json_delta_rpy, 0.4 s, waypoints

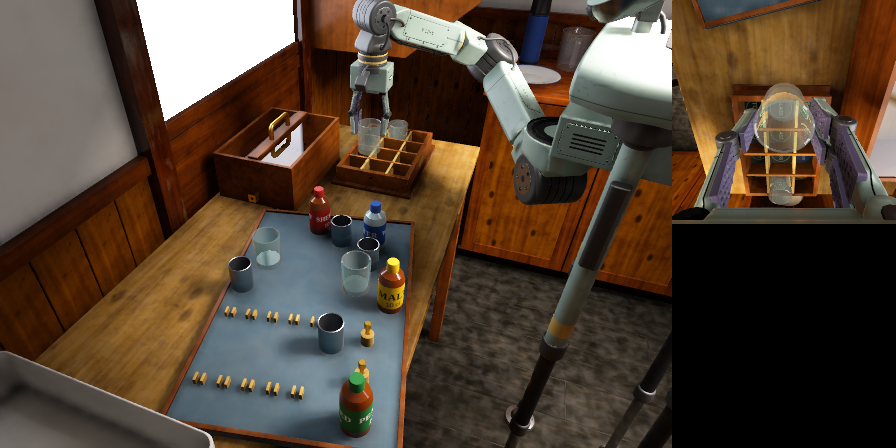R 629 46 183, 0 1 -100, 98 21 0, 54. Base. Camera 120 952 665, 45 -67 -59, -83 -55 -1

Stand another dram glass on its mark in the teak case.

{"arm": {"position": {"x": 28.7, "y": -163.0, "z": -23.7}, "rotation": {"roll": -0.3, "pitch": 0.1, "yaw": 0.0}, "grip": 0.42}, "base": {"forward": 0.1, "left": -0.1, "turn_left": 0.0}}
